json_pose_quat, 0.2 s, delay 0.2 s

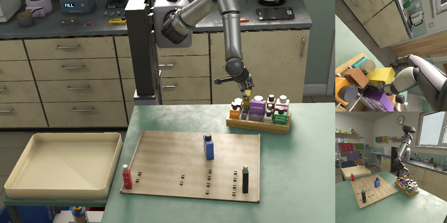R 364 -338 111, 25 -8 -97, 23 97 -2, 40, tips 13 11 105, 20 64 105, 5 64 105, -8 35 51. Base. Camera 268 -1876 1102, -13 81 -57, 99 10 -8
{"arm": {"position": [0.364, -0.338, 0.111], "rotation": [0.130, 0.111, 0.985, -0.025], "gripper": 0.040, "thumb": [0.013, 0.011, 0.105], "index": [0.020, 0.064, 0.105], "middle": [0.005, 0.064, 0.105], "ring": [-0.008, 0.035, 0.051]}, "base": [0.000, 0.000, 0.000]}

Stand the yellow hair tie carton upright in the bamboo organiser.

{"arm": {"position": [0.363, -0.338, 0.099], "gripper": 0.025, "thumb": [0.013, 0.017, 0.104], "index": [0.020, 0.061, 0.105], "middle": [0.005, 0.062, 0.105]}}
